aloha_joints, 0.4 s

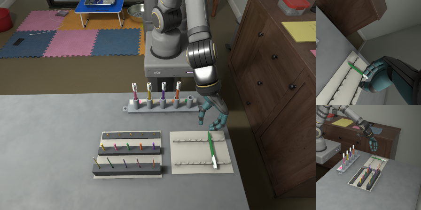R joints -32 19 -24 105 36 33 -96, 522 110 102, 30 -34 -89, 33 91 -24, 20, tips 12 22 104, 19 55 105, 5 56 105. Torso joints 527. Base. Camera 839 -30 602, -62 -1 -79, 0 100 -2
[-0.556, 0.324, -0.419, 1.836, 0.621, 0.577, -1.672, 0.25, 0.012, 0.022, 0.104, 0.019, 0.055, 0.105, 0.005, 0.056, 0.105, 0.527, 0.000, 0.000, 0.000]

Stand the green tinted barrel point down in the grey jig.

[-0.283, 0.697, -0.289, 1.350, 0.828, 1.031, -1.844, 0.26, 0.012, 0.022, 0.104, 0.019, 0.056, 0.105, 0.005, 0.056, 0.105, 0.527, 0.000, 0.000, 0.000]
